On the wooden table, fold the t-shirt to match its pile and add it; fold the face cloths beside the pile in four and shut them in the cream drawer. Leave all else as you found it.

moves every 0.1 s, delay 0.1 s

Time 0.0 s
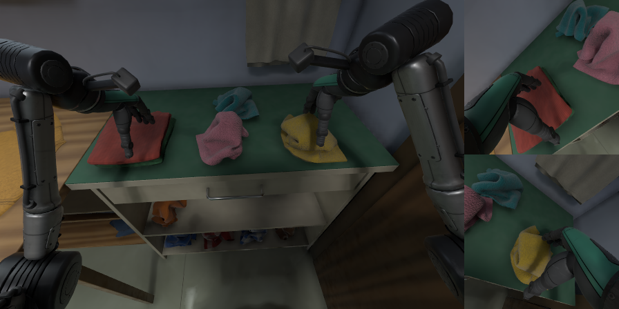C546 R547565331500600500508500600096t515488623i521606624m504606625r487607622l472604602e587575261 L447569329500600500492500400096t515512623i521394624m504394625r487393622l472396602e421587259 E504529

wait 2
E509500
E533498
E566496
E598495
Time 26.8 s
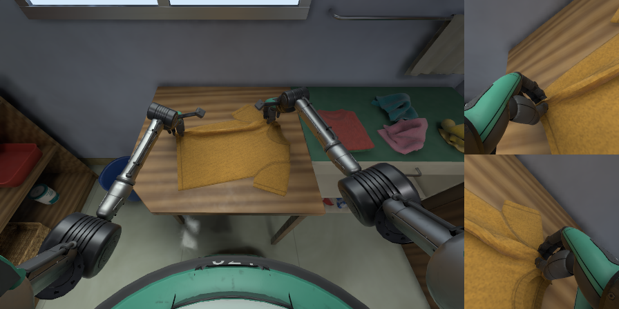C555 R540635385500600500480500598000t517544621i521560625m504559624r487555622l472556609e568580280 L453635367500600500521500402000t517455621i520440625m504442624r488446622l472444609e433594261 E500552

R500472500501501500500 L500473500501501500500
R500473501502501500500 L500473502502501501500
R501474502503501500500 L499473505503501501500
R501473503504501501500 L499473506503501501500
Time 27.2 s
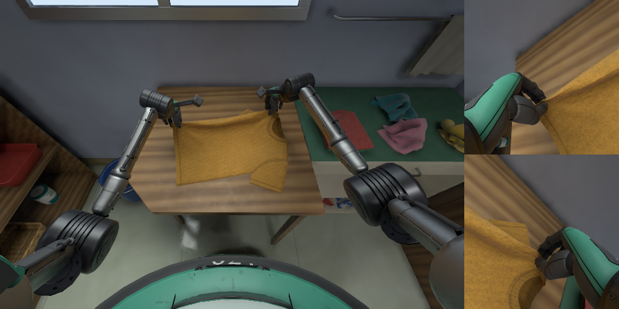C555 R540623385500600502481498598000t517544622i521560625m504559624r487555622l473556609e570580280 L453623367499600502519502402000t516455621i519440625m504442624r488446622l472444609e432593263 E500552

R501473503504501501500 L500473507504501501500
R500473504504501500500 L500474508504501500500
R500473505503502500500 L499474510504502500500
R500474505503502501500 L499474511503502501500
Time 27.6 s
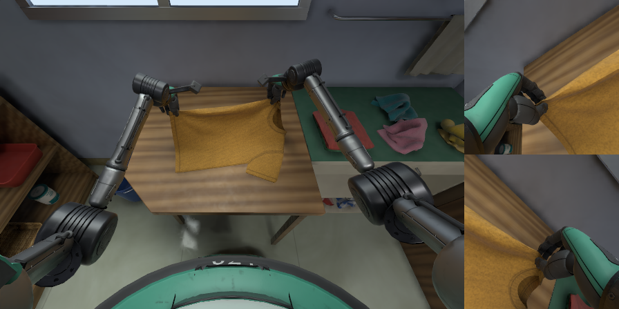C555 R540611387499600508483492598000t517544621i521560625m504559624r487555622l473556609e572579280 L453611371498600508518508402000t516455621i519440625m504442624r488446622l472444609e431591266 E500552

R501475505504501501500 L500474511503501501500
R501475505504501501500 L500474511504501500500
R501474506504502501500 L500474511504502500500
R500475506503502500500 L500474511504502501500
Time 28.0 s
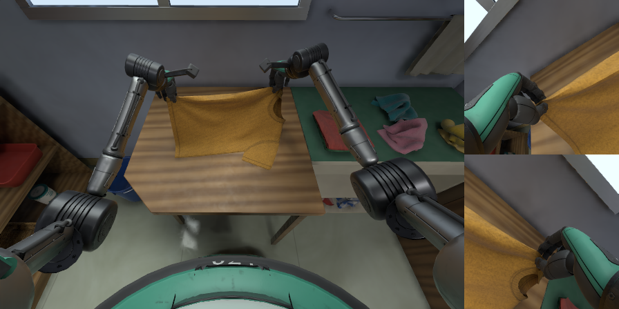C555 R540600390498599514486486598000t517545621i521560625m504559625r487555622l473556609e573577282 L452600376498599513515513402000t516455621i519440625m504442624r488446622l472444609e431588270 E500552

R500475505503501500500 L500476511504501501500
R500475505504501500500 L500476511504501500500
R501476506504502501500 L500475511504502500500
R501476506504502501500 L500475511504502500500
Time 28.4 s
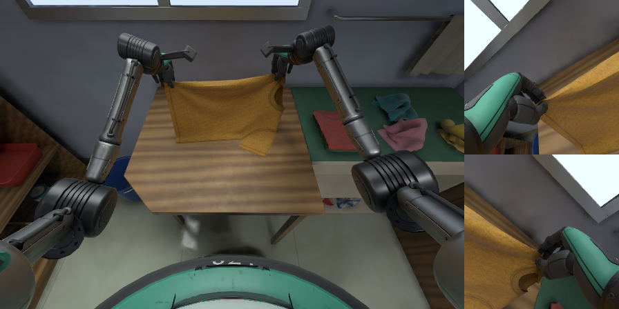C555 R541590392498598519488481597000t516545621i521560625m504559625r487555622l473556609e573574284 L452589381497598519513519403000t516455621i519440625m504442625r488446622l472444609e432584275 E500552

R501475507504502500500 L500476512504502500500
R501476507504502500500 L500476513504502500500m500510496
R500476507504502500500 L500476513505502500500
R500477507504502500500 L501477513505502501500t503474486
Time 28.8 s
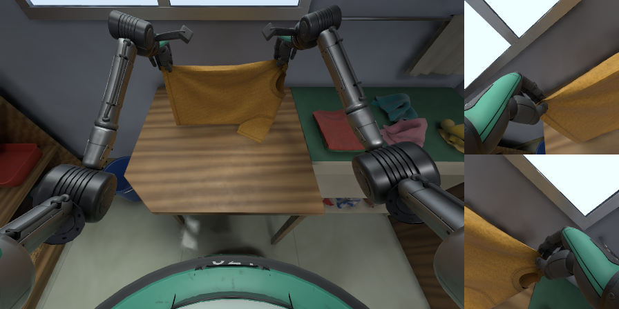C555 R541579396498597525491475596000t516545621i521560625m504559625r487555622l473556609e572571286 L452579387498597524510525404000t516455621i519440625m504442625r488446622l472444609e432579280 E500552

R501476508504503500500 L501477514504502501500i501521492r500501500l500501500
R501477508504503500500 L501476515504502500500
R501477509504502500500 L500477515504502500500
R501478509504502500500 L500477515504502500500t501473485i496522491m501510496r500501500l500501500
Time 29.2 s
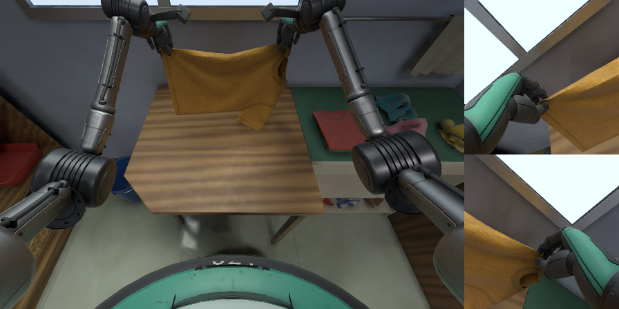C555 R541569399499595530495469595000t516545621i521560625m504559625r487555622l473556609e570567289 L453569394498595530507530405000t519454622i524440626m504443625r488447622l472445609e433574285 E500552

R501477509504502501500m500490496 L500477515504502500500
R501477509504502501500 L500477515504502500500m501508497r500501500l500501500
R501477509504502500500e500486507 L501478516504502500500e495480510
R501478510504502500500i499479492e503484507 L501478517505502500500e492478510
